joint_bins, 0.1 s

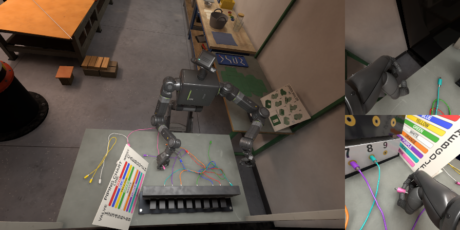R joints 24 12 -21 101 -16 -95 87, 533 -231 874, 33 15 -93, 42 -91 0, 1, tips 17 34 106, 18 57 108, 7 44 65, -9 41 58, -21 40 52. L joints 76 57 -82 99 47 -88 127, 540 362 964, 29 -19 -94, -24 -96 12, 14, tips 17 -27 106, 17 -68 108, 6 -43 74, -10 -40 66, -22 -39 60. Torso joints 337. Base. Camera 870 -355 2057, -56 14 -81, 3 99 15

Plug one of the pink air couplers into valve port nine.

128 128 128 129 128 128 128 0 128 128 128 128 128 128 128 128 128 128 129 127 128 128 128 128 128 128 128 128 128 128 37 128 128 128 128 128 128 128 128 128 128 128 128 128 128 128 128 128 128 128
